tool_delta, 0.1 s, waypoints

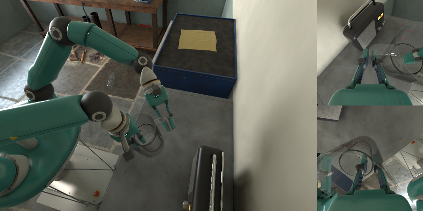R -79 518 235, 30 95 5, -87 30 -40, 15. L 29 482 273, 40 53 -75, -92 22 -33, 8. Camera 662, -1 80 60, 100 2 0

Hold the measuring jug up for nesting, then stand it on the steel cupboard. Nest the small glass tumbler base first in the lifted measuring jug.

R501500486500500500499 L500500499500500499492
